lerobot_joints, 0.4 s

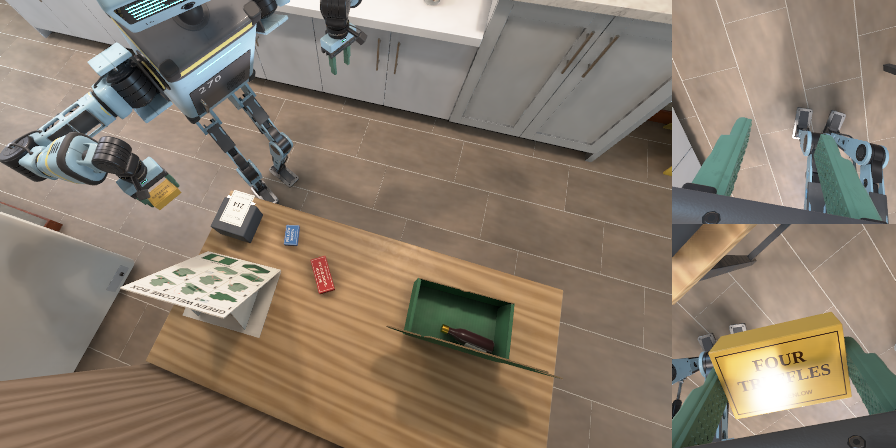R joints 137 93 -91 134 -80 102 -138, 326 -406 953, 0 0 -100, 0 -100 0, 83. L joints 143 70 -98 128 -75 95 -122, 388 306 974, 0 -1 -100, -1 -100 1, 50. Torso joints 362. Base. Camera 1041 -275 1771, -29 20 -94, 70 71 -7
{"right_j1.pos": 136.8, "right_j2.pos": 92.7, "right_j3.pos": -91.4, "right_j4.pos": 134.4, "right_j5.pos": -80.0, "right_j6.pos": 101.6, "right_j7.pos": -137.6, "right_grip.pos": 75, "left_j1.pos": 142.9, "left_j2.pos": 69.9, "left_j3.pos": -97.9, "left_j4.pos": 128.5, "left_j5.pos": -75.5, "left_j6.pos": 95.1, "left_j7.pos": -121.8, "left_grip.pos": 46, "t1.pos": 361.8, "forward.pos": 0.0, "left.pos": 0.0, "turn_left.pos": 0.0}

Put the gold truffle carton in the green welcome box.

{"right_j1.pos": 136.9, "right_j2.pos": 92.5, "right_j3.pos": -91.3, "right_j4.pos": 134.4, "right_j5.pos": -80.0, "right_j6.pos": 101.6, "right_j7.pos": -137.3, "right_grip.pos": 66, "left_j1.pos": 142.9, "left_j2.pos": 70.0, "left_j3.pos": -97.9, "left_j4.pos": 128.4, "left_j5.pos": -75.5, "left_j6.pos": 95.0, "left_j7.pos": -122.0, "left_grip.pos": 46, "t1.pos": 361.8, "forward.pos": 18.2, "left.pos": 27.9, "turn_left.pos": -1.8}
